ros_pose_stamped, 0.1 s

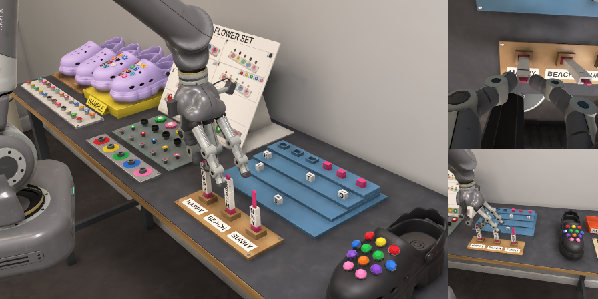R 439 129 105, 1 -1 -100, 38 -92 1, 14, tips 0 -20 176, 30 111 167, 0 18 178, -30 111 167. Base. Camera 277 -920 666, 18 87 -45, 97 -23 -7
pose: {position: {x: 0.4392, y: 0.1287, z: 0.1050}, orientation: {x: 0.981, y: 0.195, z: 0.003, w: 0.004}}
gripper: {position: 0.0143}
thumb: {thumb_x: 0.0000, thumb_y: -0.0200, thumb_z: 0.1760}
index: {index_x: 0.0303, index_y: 0.1110, index_z: 0.1673}
middle: {middle_x: 0.0000, middle_y: 0.0177, middle_z: 0.1777}
ring: {ring_x: -0.0303, ring_y: 0.1111, ring_z: 0.1674}
base: {forward: 0.0000, left: 0.0000, turn_left: 0.000}

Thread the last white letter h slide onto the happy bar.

pose: {position: {x: 0.4380, y: 0.1281, z: 0.1030}, orientation: {x: 0.981, y: 0.196, z: 0.004, w: 0.004}}
gripper: {position: 0.0000}
thumb: {thumb_x: 0.0000, thumb_y: -0.0172, thumb_z: 0.1751}
index: {index_x: 0.0303, index_y: 0.1109, index_z: 0.1674}
middle: {middle_x: 0.0000, middle_y: 0.0138, middle_z: 0.1763}
ring: {ring_x: -0.0303, ring_y: 0.1107, ring_z: 0.1676}
